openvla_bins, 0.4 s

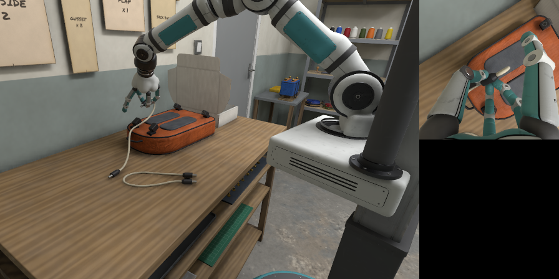R -267 -157 1008, -20 60 77, 83 53 -19, 12, tips 0 -16 146, 88 -29 146, 7 11 145, -7 11 145, -89 -29 145. Base. Camera 452, 5 -92 -39

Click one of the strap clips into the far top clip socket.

125 154 147 132 127 117 0 129 122 134 127 128 128 132 133 133 123 133 133 129 129 128 128 128 128
